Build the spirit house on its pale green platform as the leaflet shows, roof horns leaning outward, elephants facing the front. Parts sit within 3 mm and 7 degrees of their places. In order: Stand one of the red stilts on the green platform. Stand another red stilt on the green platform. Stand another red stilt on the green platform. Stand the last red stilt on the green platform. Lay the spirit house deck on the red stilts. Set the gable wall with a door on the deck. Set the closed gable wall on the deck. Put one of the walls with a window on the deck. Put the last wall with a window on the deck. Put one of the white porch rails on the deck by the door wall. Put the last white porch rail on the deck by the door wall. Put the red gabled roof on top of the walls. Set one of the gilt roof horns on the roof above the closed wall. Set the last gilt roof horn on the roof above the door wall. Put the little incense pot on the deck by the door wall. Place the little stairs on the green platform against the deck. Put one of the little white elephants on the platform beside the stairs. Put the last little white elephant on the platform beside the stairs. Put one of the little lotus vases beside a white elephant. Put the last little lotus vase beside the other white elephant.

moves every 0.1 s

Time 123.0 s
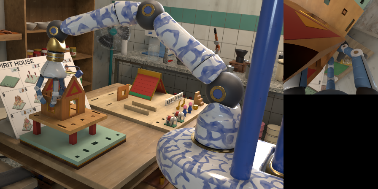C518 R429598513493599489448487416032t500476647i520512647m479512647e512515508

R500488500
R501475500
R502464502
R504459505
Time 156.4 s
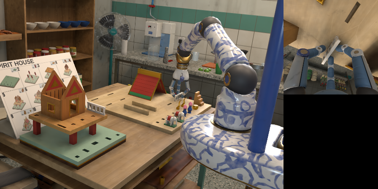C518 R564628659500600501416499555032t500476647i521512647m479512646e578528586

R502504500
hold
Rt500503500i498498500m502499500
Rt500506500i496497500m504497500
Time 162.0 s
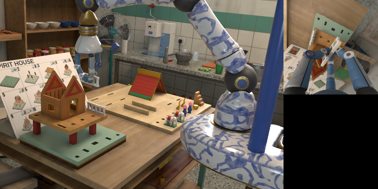C518 R461572504504600506440507420002t500489647i507504647m492505646e538501517

R457528476500492500500
R463537483
R472546490
R479551495
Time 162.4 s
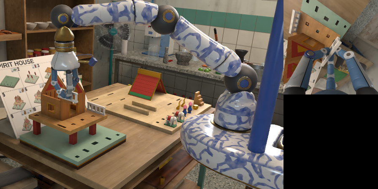C518 R446587496505600506447508416002t500489647i507504647m492505646e522520510

R488545499i491493494m509492493
R495533500
R499520501
R500510501
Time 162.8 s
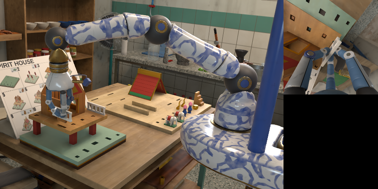C518 R443601495504600506446507416002t500489647i507504647m492504646e519527510

hold
hold
hold
hold
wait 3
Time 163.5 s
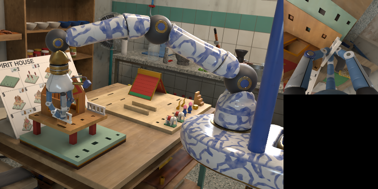C518 R443602495504600506446507416002t500489647i507504647m492504646e519527510

R500501500499499500500
R499503499498498500500
R499504499498498500500
R499505499
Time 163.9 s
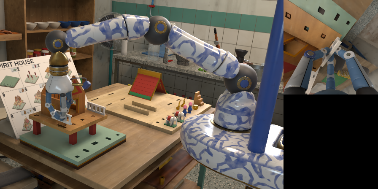C518 R442604495503600504448505415002t500489647i507504647m492504646e518527511

R500505499500499500500
R500505500500499500500
R500505500
R500505500
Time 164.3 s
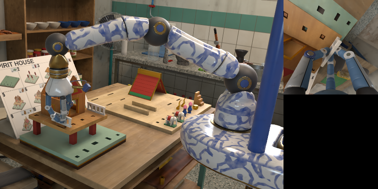C518 R442606495504600504449505414002t500489647i507504647m492504646e518528511

R500505500
R500505500
R500504500
hold
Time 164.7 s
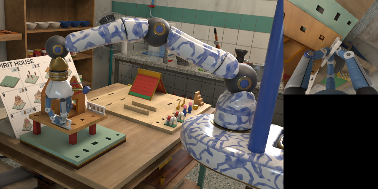C518 R442608495504600504449505414002t500489647i507504647m492504646e518529511

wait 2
Rt500505497i496496497m505496497
R500499500t500501500i499500500m501500500
Rt500499500i501501500m499501500
Rt500499500i501501500m498501500
Rt500498499i502501499
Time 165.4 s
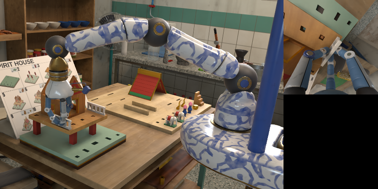C518 R442608495503600504449505414006t500487647i508505647m490505646e518529511

Rt500497500i502501500m498501500
Rt500492500i510506500m493504500
Rt500489500i512507500m490506500
Rt500492500
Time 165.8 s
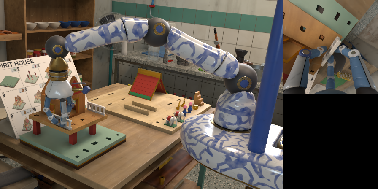C518 R442608495503600504449505414024t500478647i517510647m483509646e518529511

Ri506503500
hold
R500494500m499501500
R500482500
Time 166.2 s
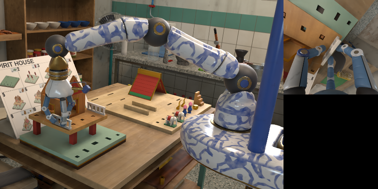C518 R442606495504600504449505414031t500476647i521512647m480511646e518529511

R503474499t500496500i504502500m496503500
R509473499
R521476502i503502500
R535476508
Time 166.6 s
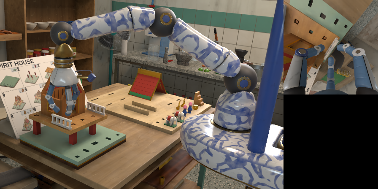C518 R448596495503600504449505414039t500472647i524514647m476514646e522520512

R545476517
R548477528
R546481538
R541485547501500500500
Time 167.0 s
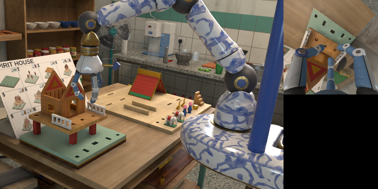C518 R465588505502600504449505414040t500472647i524514647m476514646e539501520

R534489553501500501500
R528493558502500502500
R524496560502501502500
R521498560502501503500
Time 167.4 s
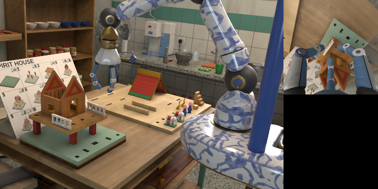C518 R478584532499600506448504415040t500472647i524514647m476514646e553492527

R519499561502500504500
R517500562503500504500
R516501563503501504500
R515501562503501504500e514500518
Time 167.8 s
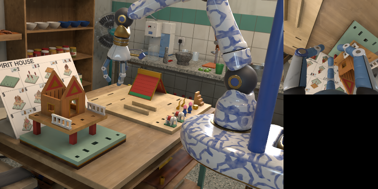C518 R484584558492599509447504415040t500472647i524514647m476514646e561489533

R516502561503500504500
R516502562503500505500
R516502561503500505500
R516503561503501505500
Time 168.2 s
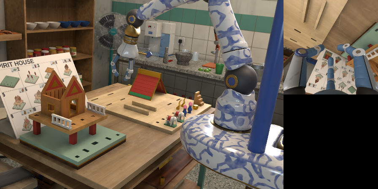C518 R491585584486598512447503415040t500472647i524514647m476514646e565490541

R517503562503501505500
R517503561503501505500
R518503561503500504500
R519503560503500504500
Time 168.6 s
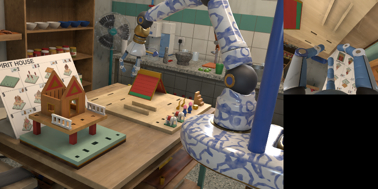C518 R497587610480597516447502415040t500472647i524514647m476514646e568494552

R520503561503501505500
R521503560503501505500
R523503560503500504500
R524503559503500504500
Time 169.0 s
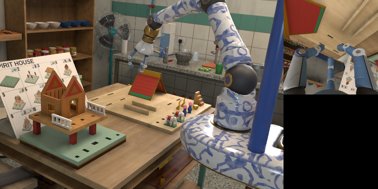C518 R506588635474595518446502416040t500472647i524514647m476514646e573502564

R525503558503501504500
R526503558502501504500
R527503556502500503500
R527503553502500503500
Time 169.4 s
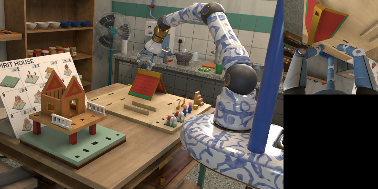C518 R517589659470593520446501416040t500472647i524514647m476514646e577513577

R523504544
R516508533
R507510520
R501508509
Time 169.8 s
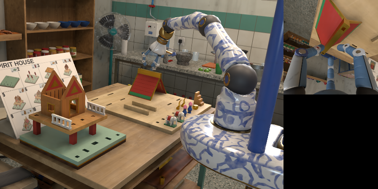C518 R522593671468593521446501416040t500472647i524514647m476514646e577526585

R499504502
R499501500
hold
hold
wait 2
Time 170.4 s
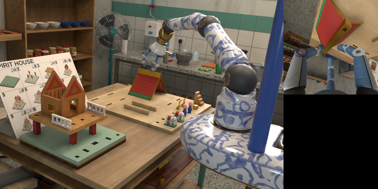C518 R522593672469592522446501416040t500472647i524514647m476514646e577527585

R499505499
R499511499
R499515500499500501500
R500516500
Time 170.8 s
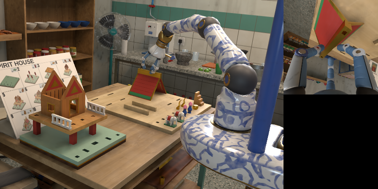C518 R521598671468592521446500416040t500472647i524514647m476514646e577528586

R500517500
R500516499
R500510499
hold
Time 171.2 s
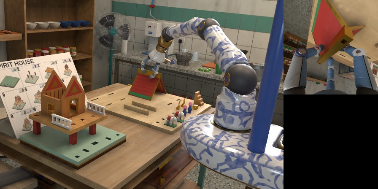C518 R521603671468592521446500416040t500472647i524514647m476514646e577530587

hold
Rt500504500i497498500m502499500
Rt500506500i496497500m504498500
Rt500506500i496497500
Rt500506500i495497500m504498500
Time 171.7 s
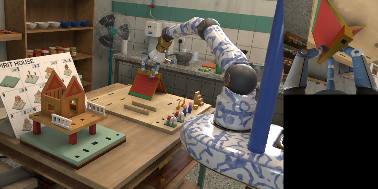C518 R521603671468592521446500416032t500477647i521512647m479513646e577530587

Rt500501500i495498500m504498500
R500500500i495498500m504498500
Ri495497499m504498500
Ri495497499m504497500
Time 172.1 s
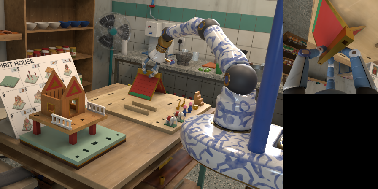C518 R521603671468592521446500416024t500478647i516510647m483510646e577530587

Ri496497500m504497500
Ri501500500m504497500
Rm504497500
Rm504497500
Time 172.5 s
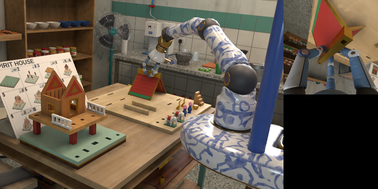C518 R521603671468592521446500416020t500478647i514509647m487508647e577530587

Rm505497500
Rm505497499
Rt500507497i494496497m506496496
Rt500513494i487493493m511492492
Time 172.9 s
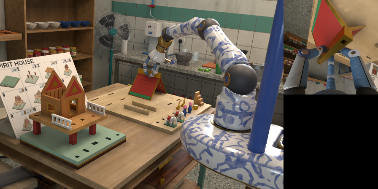C518 R521603671468592521446500416017t500478647i515508646m491507647e577530587

Rt500517492i483490490m515489489
Ri488492493m512489491
Ri494492495m509489492
Ri495492496m508488492
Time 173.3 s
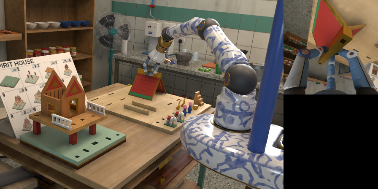C518 R521604671468592521446500416009t500480646i507506643m495506644e577530587

hold
R500498500
R500492500t500514494m507487493
R500486500
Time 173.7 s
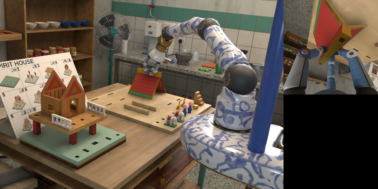C518 R521602671468592521446500416009t500479646i507506643m495506644e577530587

R500483500
R499483498t500516493i496492496m506487493
R494483490
R488482479
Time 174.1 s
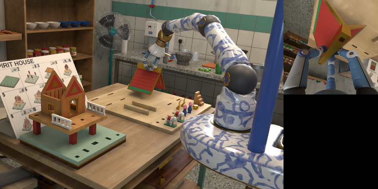C518 R520595669468592521445500416009t500479647i507505643m494505644e577526585

R481480464i497492497m505486494
R476477454
R472475449
R471475449
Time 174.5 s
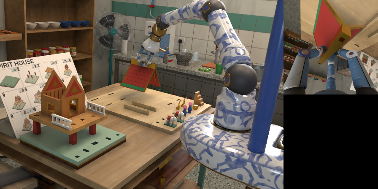C518 R510586650468592521445500416009t500478647i508505643m494505644e577510574

R471474449i498493497m504486493
R471473449
R471472450
R471472451t500517492i499492498m504486494
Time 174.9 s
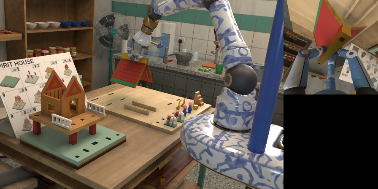C518 R498575629468592521445500416009t500478647i508505643m494505644e574498561

R471471451
R471471452500500499500
R470470452
R470470452
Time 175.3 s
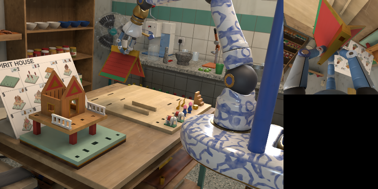C518 R486563609468592522445501416009t500478647i508505643m494505644e571492549

R471470452499499500500i500491498
R471470452
R470470453
R470470453m503487495
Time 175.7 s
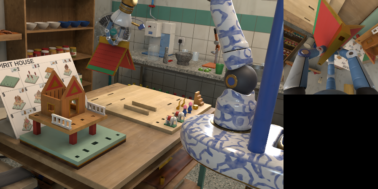C518 R474550589468592521446501416009t500478647i508505644m494505644e567489540

R469471452
R469472452
R468475451
R468477450
